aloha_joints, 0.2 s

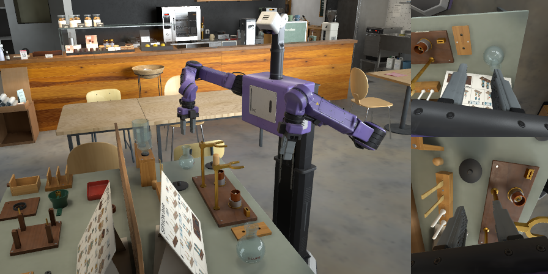R joints 116 56 69 121 70 98 119, 437 -191 307, 6 1 -100, -100 -6 -6, 43. L joints 148 104 60 124 -28 -143 54, 362 418 389, 13 -7 -99, 48 88 0, 40. Torso joints 820. Base. Camera 1216 1296 917, -48 -80 -36, -86 52 -2
[2.591, 1.810, 1.039, 2.173, -0.485, -2.494, 0.935, 0.42, 2.018, 0.981, 1.207, 2.113, 1.220, 1.706, 2.071, 0.45, 0.820, 0.000, 0.000, 0.000]

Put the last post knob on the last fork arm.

[2.591, 1.810, 1.039, 2.172, -0.486, -2.495, 0.934, 0.42, 1.907, 0.964, 1.154, 1.975, 1.142, 1.586, 2.176, 0.45, 0.820, 0.000, 0.000, 0.000]
